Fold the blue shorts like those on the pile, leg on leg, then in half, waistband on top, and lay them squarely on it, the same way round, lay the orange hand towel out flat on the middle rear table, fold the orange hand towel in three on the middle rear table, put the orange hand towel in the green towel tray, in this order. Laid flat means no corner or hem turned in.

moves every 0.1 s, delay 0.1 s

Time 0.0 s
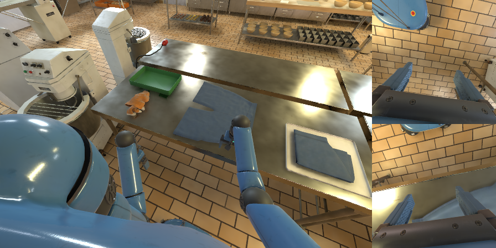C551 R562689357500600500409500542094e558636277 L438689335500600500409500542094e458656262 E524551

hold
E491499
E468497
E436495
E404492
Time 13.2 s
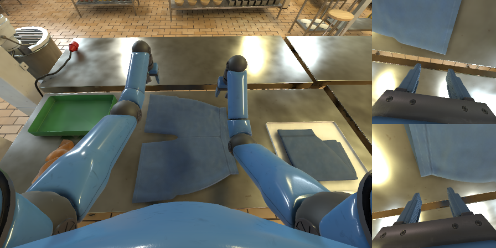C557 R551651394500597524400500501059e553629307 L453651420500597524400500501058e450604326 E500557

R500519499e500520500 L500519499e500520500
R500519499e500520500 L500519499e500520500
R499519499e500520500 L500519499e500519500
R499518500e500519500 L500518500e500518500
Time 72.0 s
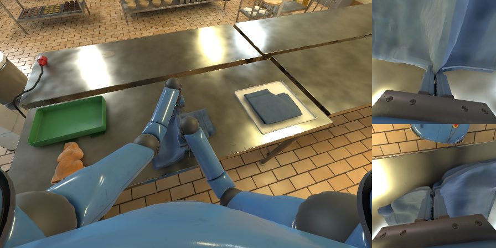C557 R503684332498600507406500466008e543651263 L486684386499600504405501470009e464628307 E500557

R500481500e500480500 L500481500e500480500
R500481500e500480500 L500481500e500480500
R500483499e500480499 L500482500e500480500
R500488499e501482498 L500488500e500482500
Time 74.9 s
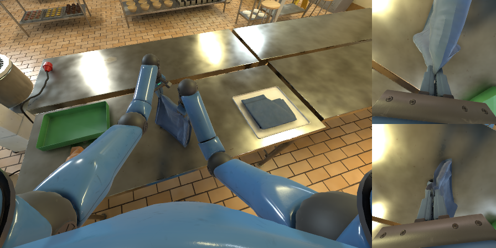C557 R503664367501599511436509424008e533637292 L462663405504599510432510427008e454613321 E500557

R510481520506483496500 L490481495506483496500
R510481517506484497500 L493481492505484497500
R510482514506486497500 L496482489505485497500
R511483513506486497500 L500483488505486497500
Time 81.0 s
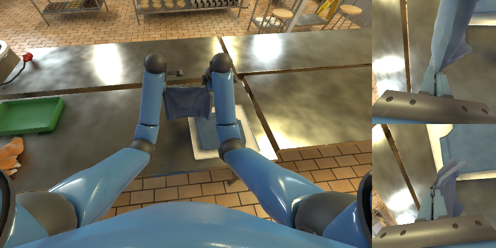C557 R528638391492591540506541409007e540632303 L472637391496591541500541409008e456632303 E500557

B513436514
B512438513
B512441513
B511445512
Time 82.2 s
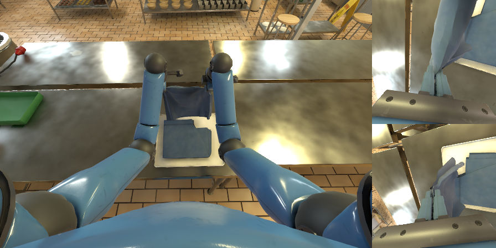C557 R528638390492591540506541409007e542632303 L472637390496591541500541409008e458632303 E500557

B502490502
hold
hold
hold
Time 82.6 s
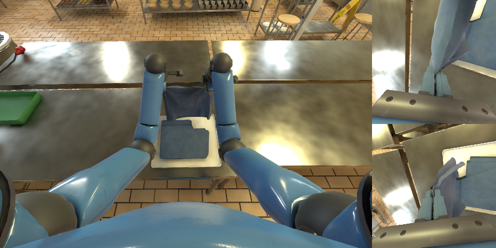C557 R528638390492591540506541409007e543632303 L471638390496591541500541409008e459632303 E500557

hold
hold
hold
hold
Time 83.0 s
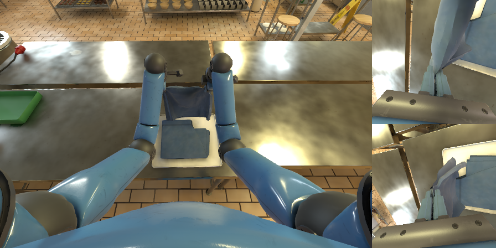C557 R528638390493591540506541409007e544632304 L472637391496591541500541409008e460632304 E500557

hold
hold
hold
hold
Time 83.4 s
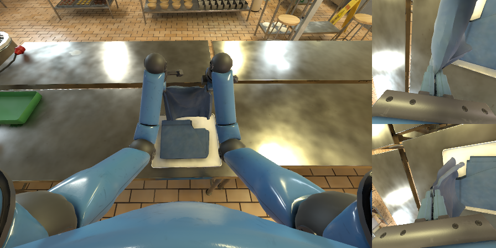C557 R528638390492591540506541409007e544632303 L472638390496591541500541409008e460632303 E500557

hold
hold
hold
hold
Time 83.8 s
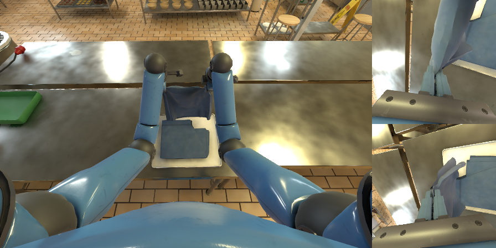C557 R528638390493591540506541409007e544632303 L472637390496591541500541409008e460632304 E500557

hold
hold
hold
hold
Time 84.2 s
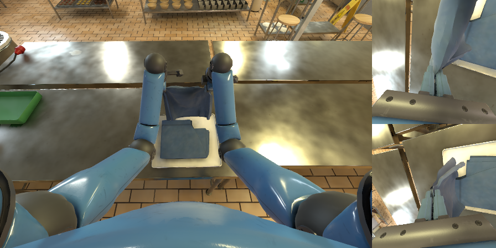C557 R528638390493591540506541409007e544632303 L472637390496591541500541409008e460632304 E500557

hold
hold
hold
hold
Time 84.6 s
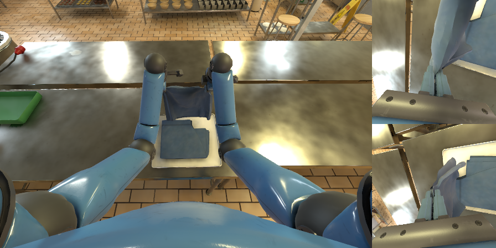C557 R528638390493591540506541409007e544632303 L472637390496591541500541409008e460632303 E500557

R498501511 L498501510
R496502522501499500500 L495502521501499500500
R495503527 L494503526
R495504528 L494504526501499500500
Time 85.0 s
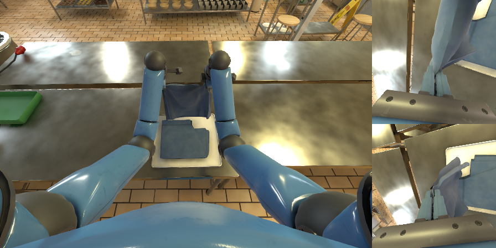C557 R527638397492591541506541409007e543629307 L470638397496591542501542409008e460630306 E500557

R496505526502499500500 L494505524502499500500
R496505523 L495505522
R496506520502500500500 L495506519502499500500
R496506518503500500500 L495506517503499500500
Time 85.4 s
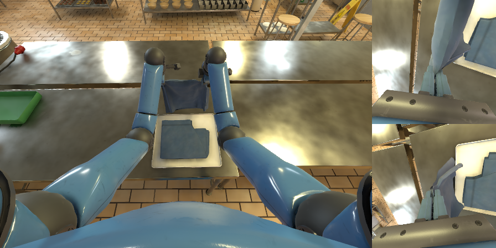C557 R525641408492590542507542410007e543623311 L468641407495590543502543410008e459625311 E500557

R496508515503499500500 L496508514503499500500
R497509512503499500500 L496509511503500500500
R498511507503500500500 L497511506503500500500
R499512502503500500500 L499512501503500500500
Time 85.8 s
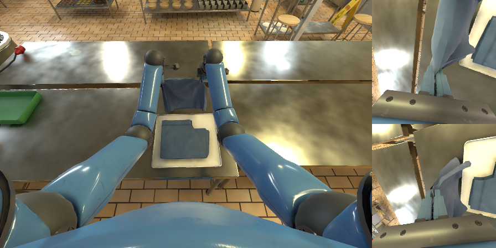C557 R523646415491589545508546411007e542620314 L466645413495588546502546411008e458623313 E500557

R500514494503500500500 L500514494503500500500
R501516486504500500500 L501516487504500500500
R501518480505500500500 L501518480504499500500
R501519477505500500500 L500518476505499500500
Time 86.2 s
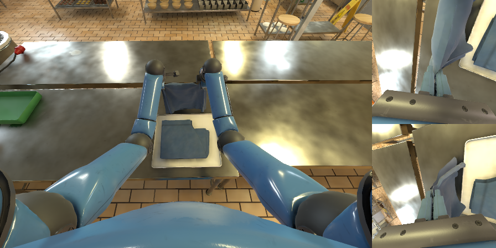C557 R523653411491586550508550414007e542626309 L467653410495586551502551414008e457628307 E500557

R501519474505500500500 L500519474505500500500
R501519472505500500500 L500519472505500500500
R501519469505500500500 L501519469506500500500
R501519465506500500500 L501519465506500501500
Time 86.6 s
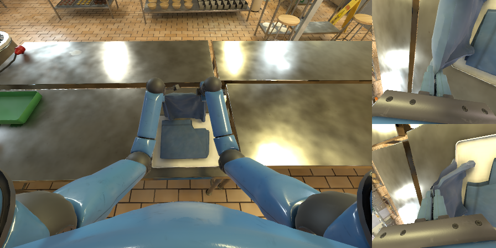C557 R523662400491582556508557418007e544638295 L467661399495582557503557418008e456639294 E500557

R501519462506500500500 L501519462506500501500
R501520460506500500500 L501519461506500500500
R502520461506500500500 L501520461506500500500
R501520463506500500500 L501520462506499500500
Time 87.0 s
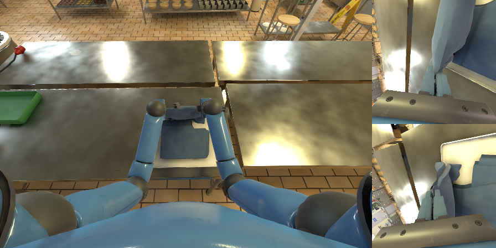C557 R524670383491577563507564423007e547649275 L467670382495577564502564423008e453649273 E500557

R501520464507500500500 L501520464507499500500
R501521464507500500500 L501521465507500500500
R501521465506500500500 L500521465506500500500
R501521466506500500500 L501521465506500500500
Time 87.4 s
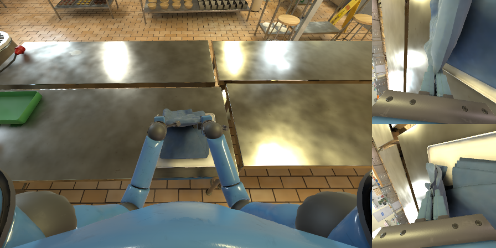C557 R524680367491570570507571430007e552654253 L468679366494570571502571430008e449654252 E500557

R501520467506500500500 L501520467506500501500
R502518469505500500500 L501518469506500501500
R501516473504500500500 L501516473505500500500
R501514476504500500500 L500514476504500500500
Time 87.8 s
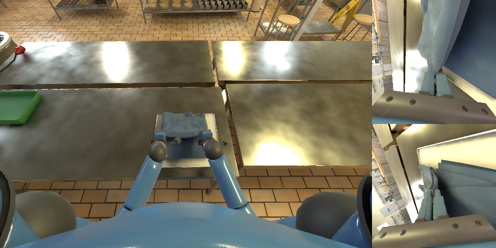C557 R525688354491564576507576436007e558654236 L468688352494563577502577437008e442653234 E500557

R501513478504500500500 L500513478503500500500
R501511480503500500500 L500512480503500500500
R500510482502500500500 L500510482502500500500
R500509484502500500500 L500509483502500500500
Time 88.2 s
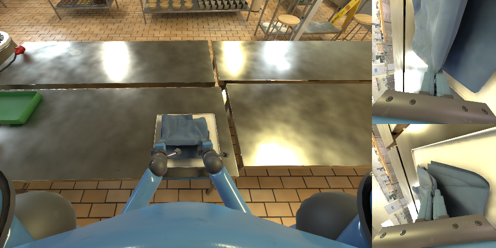C557 R525694344491560579508580440007e563652226 L468694343494560580502580440008e437651225 E500557

R501508485502500500500 L500507485502500500500
R501507487502500501500 L500507487502500500500
R500506488 L501506489
R500504490501500500500 L501505490501500500500
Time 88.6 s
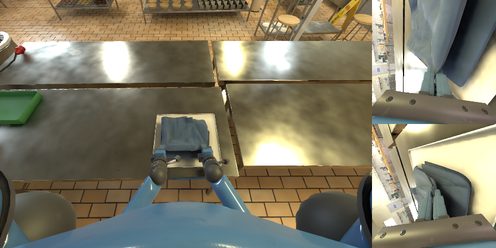C557 R525697338490558581507581442007e567650221 L468697337494557582502582443008e433650221 E500557

R501502494
hold
R500500500
hold
hold
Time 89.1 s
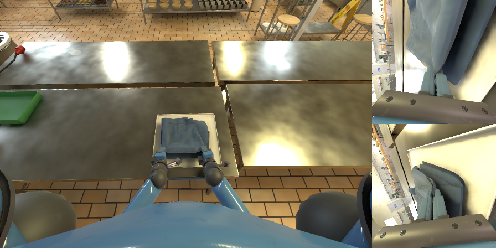C557 R525698336490557581507582443007e568649219 L468698335494557582502582443008e431649220 E500557

R500502497 L499502496
R500504494 L499504493
R500505492 L500506492
R500505493500500500521 L500505493500500500520
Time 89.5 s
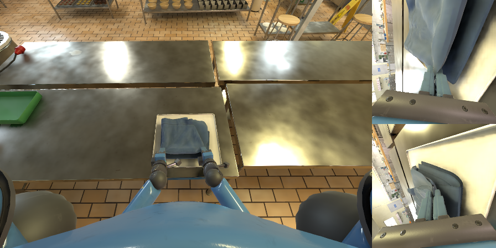C557 R525699335490558581507582443007e569649219 L468699333494557582502582443008e430649219 E500557

R500503495 L500503496
hold
hold
hold
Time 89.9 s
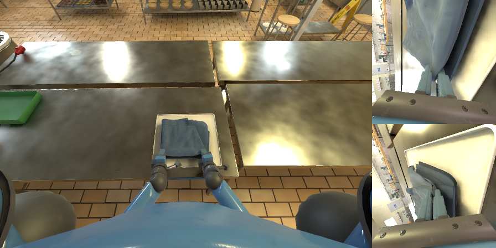C557 R525701333490557581507582443007e570649218 L468700332494557582502582443023e429648218 E500557

hold
hold
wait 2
R500500501
L501500500
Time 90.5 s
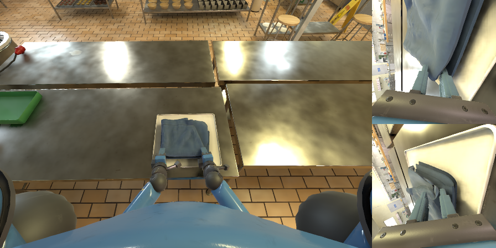C557 R525701333490558581507582443028e570649218 L468700332494557582502582443028e429648218 E500557

hold
R501500500
hold
R500500500
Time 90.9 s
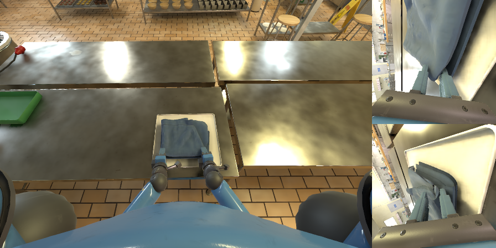C557 R525701333490558581507582443028e570649218 L468700332494557582502582443028e429648219 E500557

R500500499 L500500499
R500500493 L500500494
R500499487 L500500487
R500499482 L500499482
R500499480 L500498480
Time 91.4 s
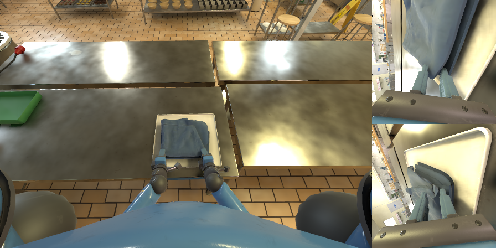C557 R525701330490558581507582443028e572648217 L468701329494557582502582443028e427647217 E500557

R500498481 L499498480
R500497482 L500498482
R500495485 L499496485
R501493487 L498493487
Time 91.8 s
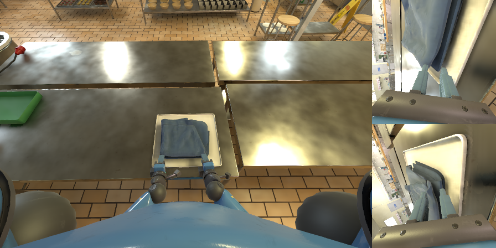C557 R525700322490557581507582443028e579645214 L468700321494557582502582443028e419645216 E500557

R503488488 L497488488
R504484489 L496483490
R505481492 L495480492
R505479494 L495479494
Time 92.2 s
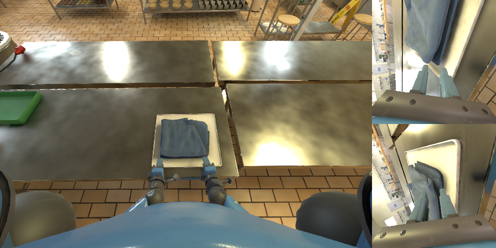C557 R526695316490558581507582443028e585642212 L467695315494557582502582443028e413642214 E500557

R505480496 L495481496
R504483498 L495483498
R503491500 L497490500
R501497500 L499497500
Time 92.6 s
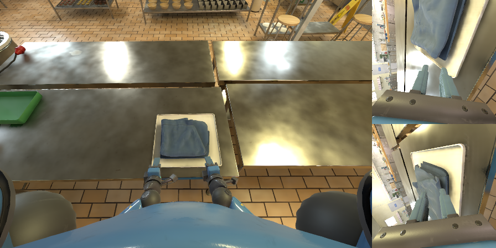C557 R528686315490558581507582443028e588640209 L465686313494557582502582443028e410639212 E500557

hold
hold
hold
B500501500
B500504500
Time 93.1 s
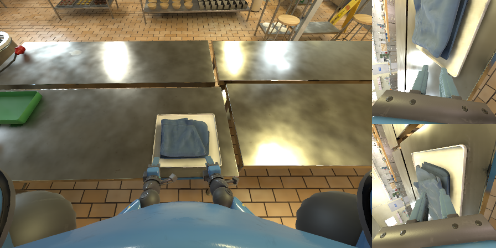C557 R529686314490558581507582443028e588640209 L464686313494557582502582443028e410639211 E500557

B500507500
B499510500
B499512500
B499515500
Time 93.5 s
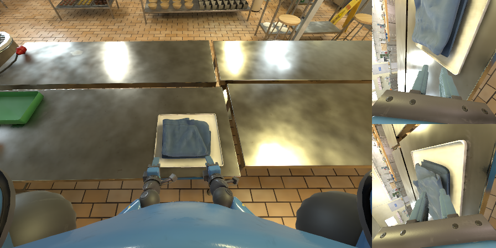C557 R528686314490558581507582443028e588640209 L464685313494557582502582443028e410639211 E500557

B499517500
B499520500
B499522500
B498525500
